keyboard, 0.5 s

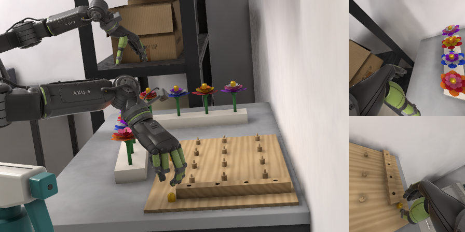R -54 418 1118, 1 100 0, 70 -1 -72, 28, tips 15 25 124, 24 68 125, 6 68 125, -10 40 66, -22 39 60. L -184 247 1926, 0 100 0, -80 0 -60, 96, tips 15 12 123, 21 -106 124, 4 -106 125, -13 -107 122, -28 -104 102. Base. Camera 482, -2 24 97, 100 10 0

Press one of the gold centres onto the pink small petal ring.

R> f12 s3 e1
